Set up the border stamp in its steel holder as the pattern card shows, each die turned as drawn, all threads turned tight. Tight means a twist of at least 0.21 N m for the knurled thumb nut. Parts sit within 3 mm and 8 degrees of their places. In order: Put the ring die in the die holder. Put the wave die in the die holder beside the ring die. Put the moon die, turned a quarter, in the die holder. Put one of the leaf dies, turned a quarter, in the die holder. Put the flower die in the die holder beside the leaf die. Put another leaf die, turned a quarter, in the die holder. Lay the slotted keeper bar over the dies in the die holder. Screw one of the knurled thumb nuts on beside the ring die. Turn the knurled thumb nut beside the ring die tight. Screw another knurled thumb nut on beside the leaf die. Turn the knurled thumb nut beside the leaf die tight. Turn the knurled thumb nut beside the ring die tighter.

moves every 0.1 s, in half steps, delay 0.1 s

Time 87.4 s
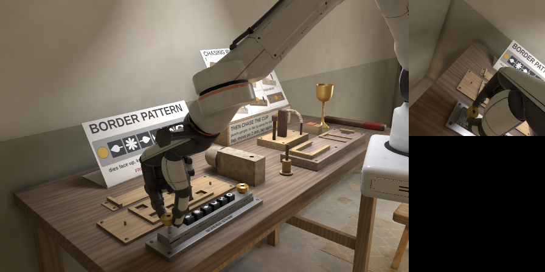C516 R483585400500600500428500570012t521542676i522587678m509564589r485561579l469559572e587468426

R502500500
R504504500500498500500
R504508500
R502508500
R502508500
R502508500
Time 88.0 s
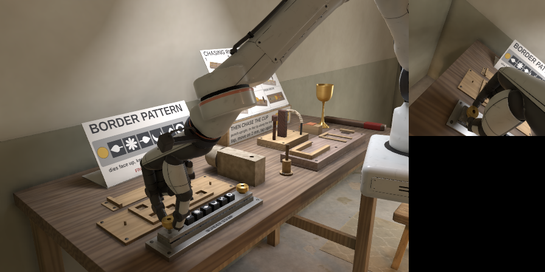C516 R483587399501600500428500569012t521542676i522587678m509564589r485561579l469559572e586468426

hold
R502500500
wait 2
Rt501511497i502488496
R502498502t500503499i500497499
R502496502t500499500i500501500
R498496496t500499500i500501500
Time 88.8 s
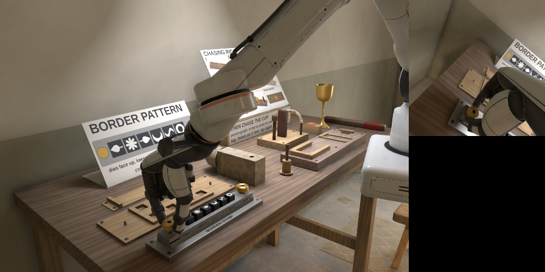C516 R483588399500600500428500569013t521541676i522587678m509564589r485561579l469559572e586469425

R476498474t500498500i500502500
R462500452498498500500t500498500i499502500
R499502462t500494500i499509500m500500503r500499502l500499502
R545500488t500496500m500498509r501495505l500500504
R562496524t500498500m500499506r500497508l501498505
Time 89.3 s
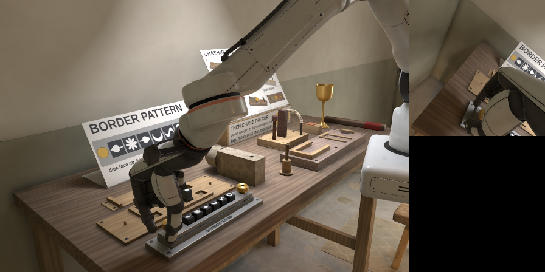C516 R481589392501600500427501569022t521536676i521594678m509564591r485560581l468559574e583473422

R556496549500500502500m499499509r500499505l502497508
R540502568i499492498m499500508r500500504
R509498561i500489498m500499508r500500503l500500504
R468498541i500497499m500500503r500500503l500500503
R446500515i500499500m500500502r500500503
